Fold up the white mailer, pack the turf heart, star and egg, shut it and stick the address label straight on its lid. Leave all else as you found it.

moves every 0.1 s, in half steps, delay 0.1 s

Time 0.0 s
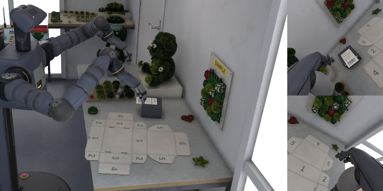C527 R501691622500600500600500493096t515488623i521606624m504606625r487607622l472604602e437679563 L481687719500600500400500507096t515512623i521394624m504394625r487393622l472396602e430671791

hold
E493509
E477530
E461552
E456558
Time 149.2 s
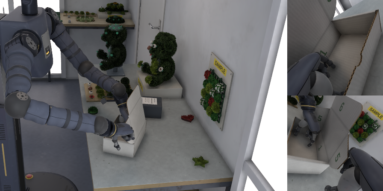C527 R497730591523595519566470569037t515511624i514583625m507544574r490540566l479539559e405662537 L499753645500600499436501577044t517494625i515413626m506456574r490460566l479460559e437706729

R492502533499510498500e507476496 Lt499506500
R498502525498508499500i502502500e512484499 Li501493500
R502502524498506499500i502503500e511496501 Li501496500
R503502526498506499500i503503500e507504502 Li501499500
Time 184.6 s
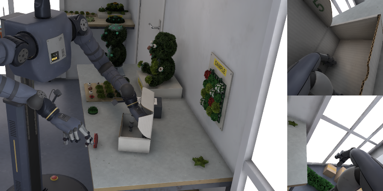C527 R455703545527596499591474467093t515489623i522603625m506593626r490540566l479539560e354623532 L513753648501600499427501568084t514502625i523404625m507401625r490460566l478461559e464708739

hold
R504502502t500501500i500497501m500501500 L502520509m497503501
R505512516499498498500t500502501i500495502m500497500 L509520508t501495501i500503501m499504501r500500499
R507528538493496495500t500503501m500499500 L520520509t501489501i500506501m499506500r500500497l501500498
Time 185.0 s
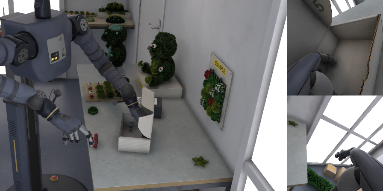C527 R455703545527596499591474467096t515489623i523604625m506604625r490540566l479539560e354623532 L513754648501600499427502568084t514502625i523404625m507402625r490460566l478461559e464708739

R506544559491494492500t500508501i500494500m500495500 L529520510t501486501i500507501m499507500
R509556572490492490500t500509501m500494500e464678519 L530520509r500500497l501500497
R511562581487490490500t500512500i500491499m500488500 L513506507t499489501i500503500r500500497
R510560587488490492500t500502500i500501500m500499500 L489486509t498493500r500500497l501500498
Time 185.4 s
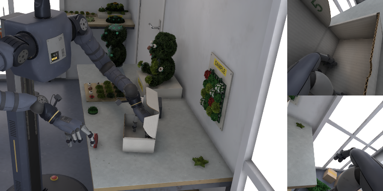C527 R456713558534594494590466474084t515498625i523596625m506598625r490540566l479539560e348650533 L517753649500600500426500568072t517495625i524408626m507408625r490460563l479461557e466707738

R510552589491490495500i500499500m500499500 L478458505501496502500t499499499r500500497l500500498
R509544595492488499500t500505500i500493500m500493500 L473428498500490500500t499507499i500498499r500500505l500500504e507494502
R509536598495486507500t500511500i500489500m500488500 L466418499500488500500i500498499r499499504
R512530595500486513500t500505500i500499500m500498500 L460420501499490498500r499499504
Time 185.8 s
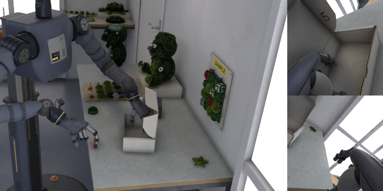C527 R458724578536593490591463484073t515502625i523590626m506591626r490540566l479539560e348681544 L513742649499600500423499564069t515494625i523410626m506409625r491460563l479461557e466706740

R516522597502486519500t500505500i500498500m500498500l500500499 L445434508499492498500r500500502l500500501
R517516599503484523500i500496500m500496500l500499500 L431448519
R517510602504484527500i500497500m500495500 L438462544499504498500
R517506602507484531500t500502500i500496500m500496500e604560547 L459472571498510497500
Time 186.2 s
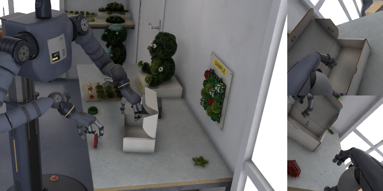C527 R461729600523597494597477495061t515509625i523585626m506585626r490540566l479539559e360699554 L500729652501600499420501560073t515497625i523409625m506409625r490460566l479461560e465706742

R516512594505486529500t500506500m500498500l500500499e600548548 L487482587495512497500
R516524582506488526500t500499500i501500500m500499500l500501500 L514490594493514495500
R512538557504492517500t500502500i500499500m500498500 L523494597492516493500
R506552526502496509500t500498500m500500499 L524492594492516493500
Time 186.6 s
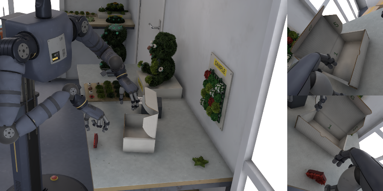C527 R464733620503600499600497504057t515511625i524584626m506583626r490540566l478539559e381711565 L499725672505600495427507567073t515497625i523409625m506409625r490460566l479461560e459693765

R499548508i500499500 L517492573495512494500
R497530500m500501500 L513494546496508495500e504400543
R500520497 L511498533498506497500
R502518499 L512500531499504498500
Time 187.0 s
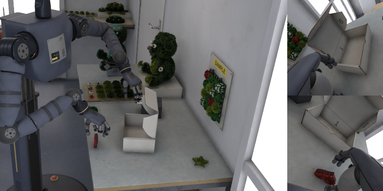C527 R464742622500600500600500505057t515511625i524583626m506583625r490540566l478539560e381712569 L502723686508599490433513573073t515497625i523409625m506409625r490460566l479461560e457666783

R500518500 L512498531498502497500e526402510
R498518501 L511496533496502495500e554362490
R499512498 L505498529498508497500
R500506497 L506498533499508498500
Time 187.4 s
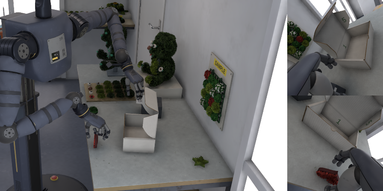C527 R464745622500600500600500505057t515511625i524583626m506583625r490540566l478539560e379712569 L505723693511599488436516575073t515497625i523409625m506409625r490460566l479461560e464643785

L510496538497506500500
L508496529
L500500513
hold
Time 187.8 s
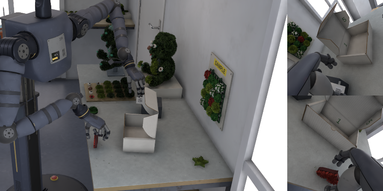C527 R464746622500600500600500505057t515511625i524583626m506583625r490540566l478539560e379712569 L506722699510598486439517577073t515497625i523409625m506409625r490460566l479461560e466629783

hold
hold
hold
R508498501
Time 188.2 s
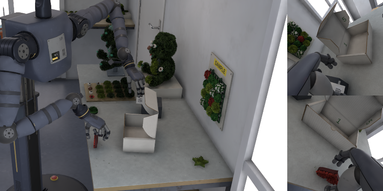C527 R464746622500600500600500505057t515511625i524583626m506583625r490540566l478539560e379712569 L506723699510599486439517577073t515497625i523409625m506409625r490460566l479461560e466628783

R517498502
R521500501
R520500499
R517500499
